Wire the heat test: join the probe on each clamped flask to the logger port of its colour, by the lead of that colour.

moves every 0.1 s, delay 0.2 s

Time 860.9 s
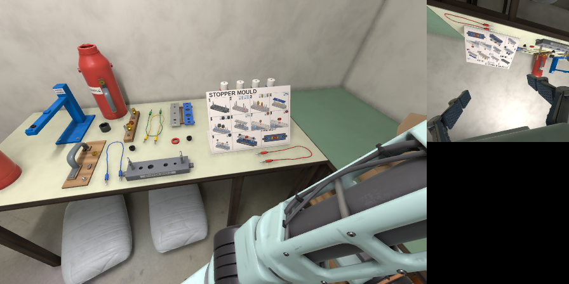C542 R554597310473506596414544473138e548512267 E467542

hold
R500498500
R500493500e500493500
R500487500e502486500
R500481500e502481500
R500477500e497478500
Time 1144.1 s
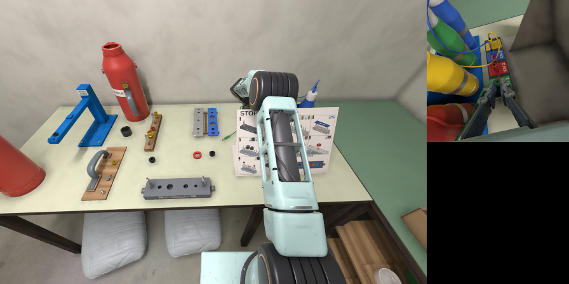C547 R566654419560580504508499400013e529557340 E500547

hold
R499500500
R496500500499500501500
R493500499498500502500
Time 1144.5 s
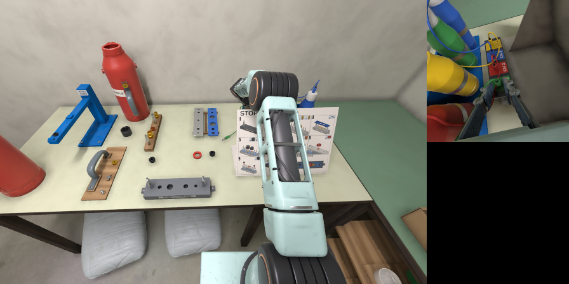C547 R566654419560580504508499400028e529557340 E500547

R490498497499501501500
R488496494500502500500
R491497490500504500500
R496500487500506500500
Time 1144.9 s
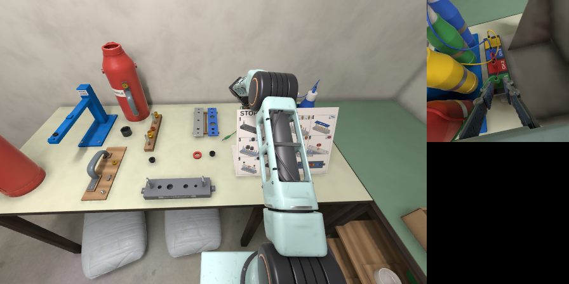C547 R563654419559581502507498400028e529557340 E500547

R499506489499505500500
R500510494499503500500
R501510499500500500500
R501506504500498500500
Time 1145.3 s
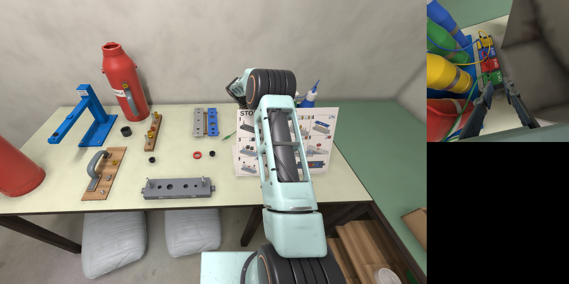C547 R560654414559581498500498400028e527555339 E500547

R500502508500496500500
R501501512500494500500
R502501512500495500500
R504501510500497500500
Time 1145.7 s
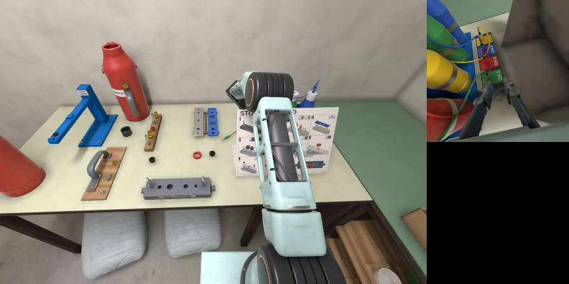C547 R561657415559581499503497400028e527558340 E500547

R508500507
R511500502
R511501499
R508501498
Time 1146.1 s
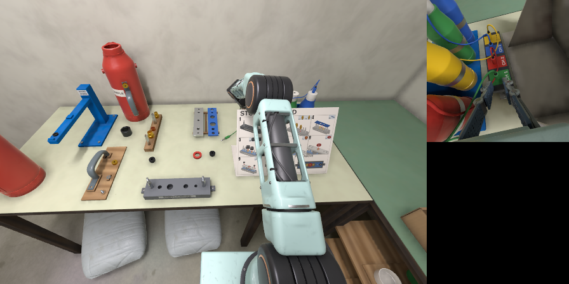C547 R563657420559581502508497400028e528560341 E500547

R505500498
hold
hold
hold
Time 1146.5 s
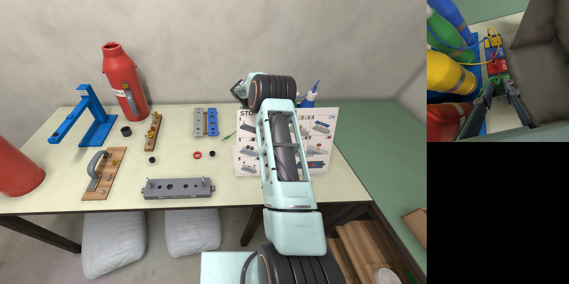C547 R566657419559581503508497400028e529559341 E500547

R502501500501500499500
R504501500501501499500
R502501500
R500502500
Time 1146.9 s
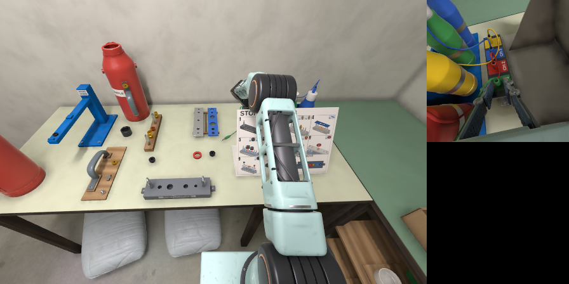C547 R566657419559580503508498400028e529559341 E500547

R498503499
hold
R498504500500500500500
hold
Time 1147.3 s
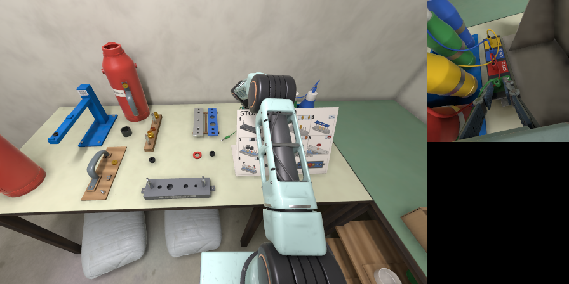C547 R567657419560580503507499400028e529559341 E500547

hold
R498503499499500501473
hold
hold
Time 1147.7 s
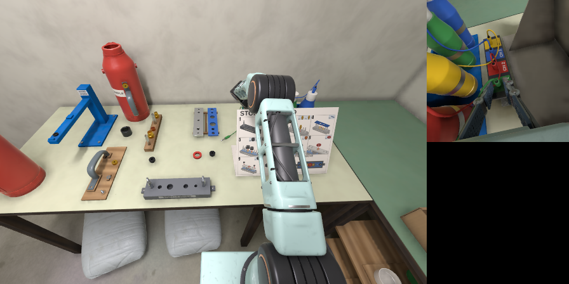C547 R567657420560580503507499400028e529559341 E500547

hold
hold
hold
R499501500499499500500
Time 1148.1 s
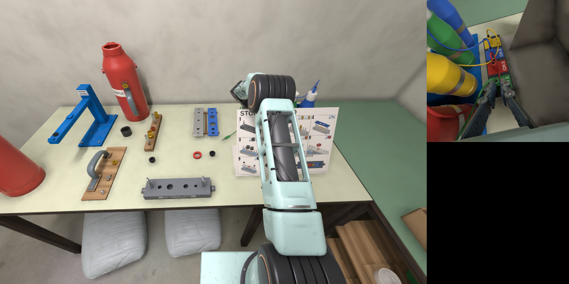C547 R566658419560580503507499400013e529559341 E500547

R498499500
R497497500
R497495500
hold
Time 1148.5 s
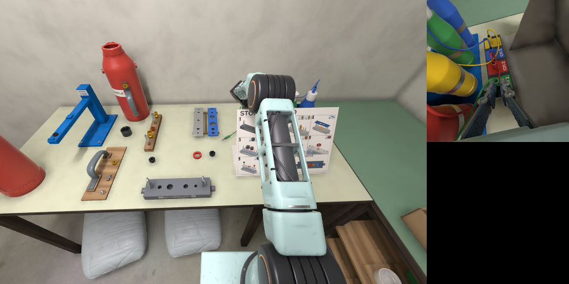C547 R566658419560580503508498400013e528559340 E500547

R497494500
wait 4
R497493500
R497492500
hold
hold
hold
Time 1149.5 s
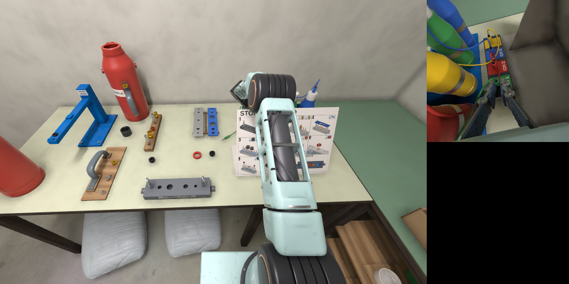C547 R566657419560580503508498400013e528558340 E500547

hold
hold
R497497500
R497502500
R497506500
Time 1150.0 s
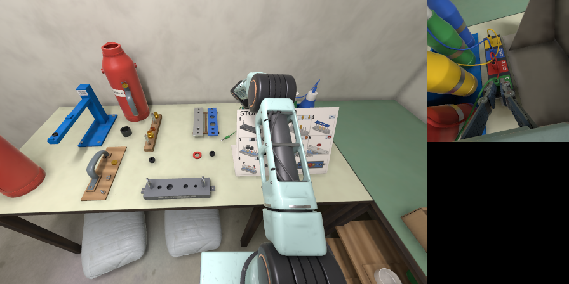C547 R566657419560580503508498400013e529558340 E500547

R497509500500500500500
R497510500
hold
hold
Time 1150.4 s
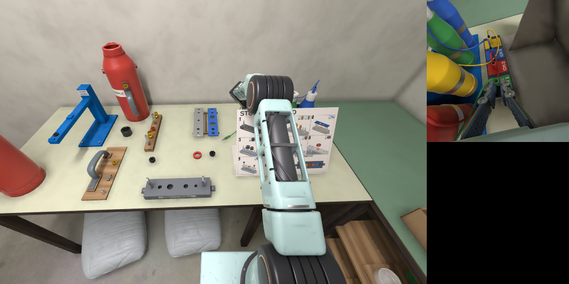C547 R566658420561579504507499400013e528560341 E500547

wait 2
R498505500499499503510
R497501500
R497500500499500503500
hold
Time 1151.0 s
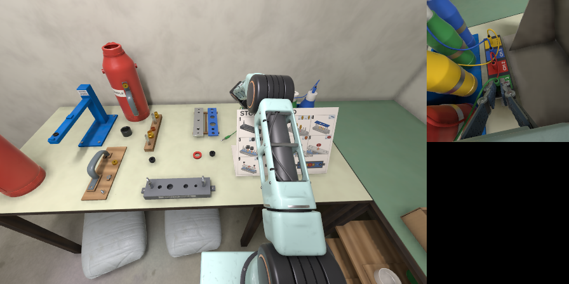C547 R566657419560580504508499400017e528559341 E500547

R499499501
R499497501e504499499
R500495501
R501494500
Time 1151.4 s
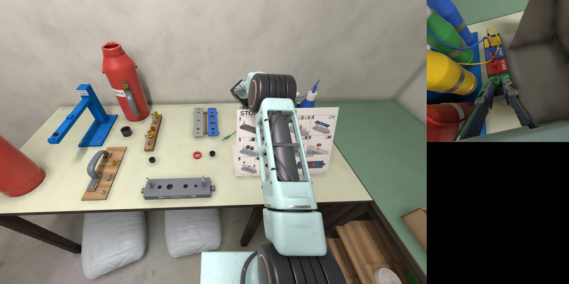C547 R565657419559581503508498400023e529558340 E500547

R500496500
hold
hold
hold
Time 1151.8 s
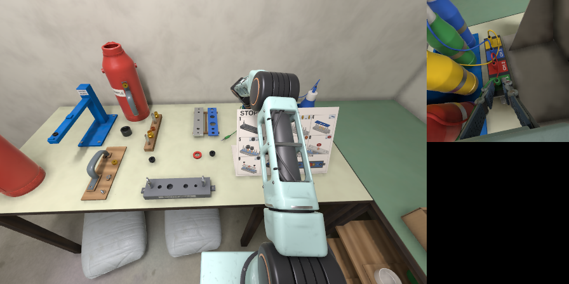C547 R565655419558581503508498400023e530557340 E500547

R501500500500500499477
R502500500500500498500
R502500500
hold
hold
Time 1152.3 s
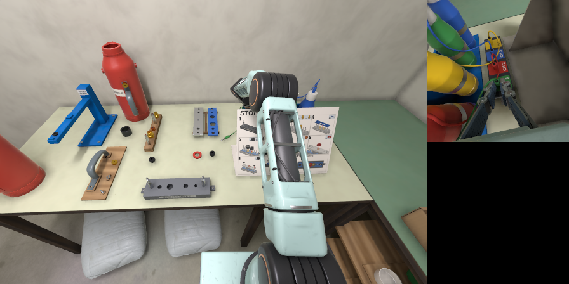C547 R566655419560580503508498400014e529558340 E500547

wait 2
R501501500
R501503500
R501505500
R501507500
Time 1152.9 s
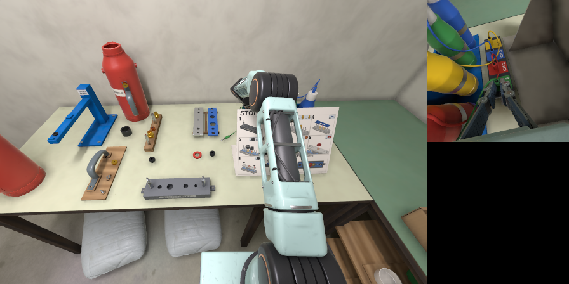C547 R566655419560580503508498400013e529558340 E500547

R501509500
R501511500
R501513500
R501514500
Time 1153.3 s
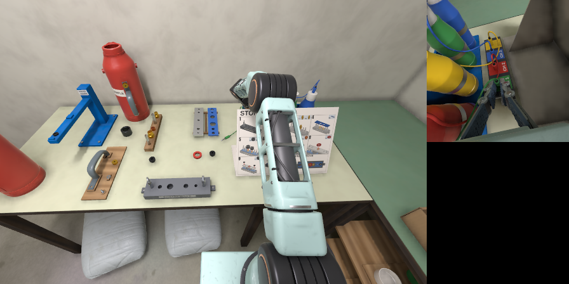C547 R566655420561580503508499400013e529558341 E500547

R501514500499500501500
R501515500
R501517500
R501502502500500500500
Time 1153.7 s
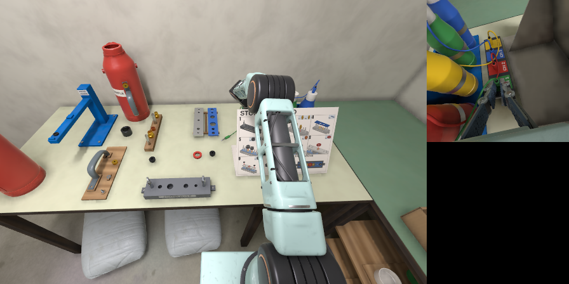C547 R566656420561579504507499400013e529559342 E500547

R501502501499500501500
hold
hold
hold
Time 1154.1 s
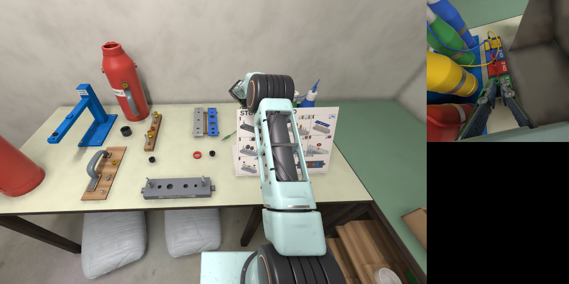C547 R566656420561579503507498400013e528559341 E500547

hold
R501500500500500501500
R501499500
R501498500
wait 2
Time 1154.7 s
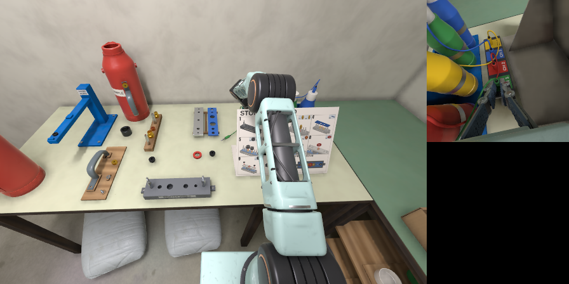C547 R566656419560580503507499400013e529558340 E500547

R501497500
R501495500
hold
hold
R500499499500500500500
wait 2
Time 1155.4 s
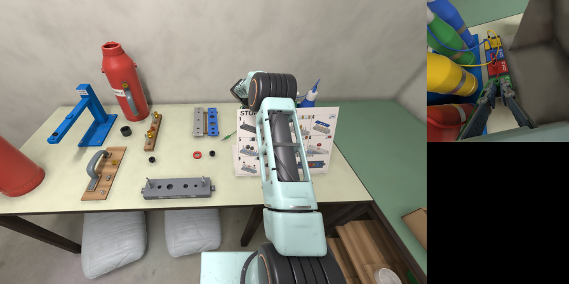C547 R566656419560580503507499400013e529558340 E500547

hold
R500500500500500500500
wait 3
R500500500500500500524
hold
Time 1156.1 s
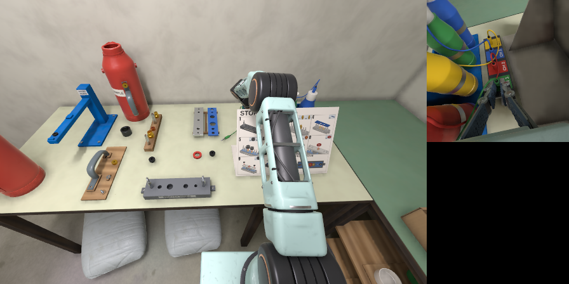C547 R566656419560580504507499400013e529558340 E500547

hold
hold
hold
hold
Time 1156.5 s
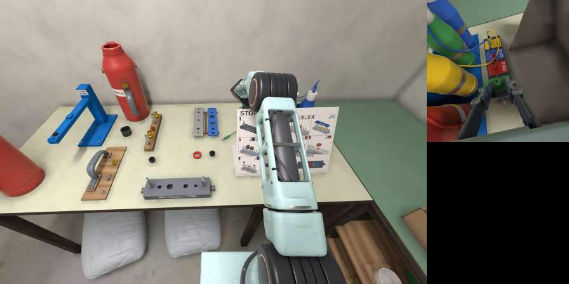C547 R566656419560580504507499400037e529558340 E500547

R499498500
R495491500499500499500
R490482500
R483473500
R477466499500500501500
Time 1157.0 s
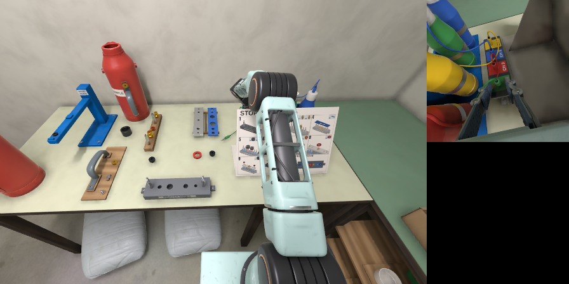C547 R565654419560580503507498400037e528557340 E500547

R470464500500499505500
R466468501499498511500
R463481502498497521500
R462497503497495530500
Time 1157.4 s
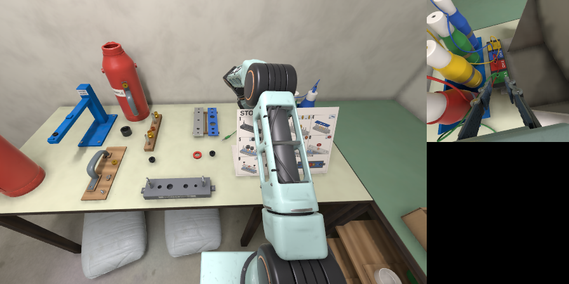C547 R555641419558582504508499400037e525550336 E500547

R462511503495494537500
R462521502493494542500e550525508
R465530501493494541500
R471533500493494537500
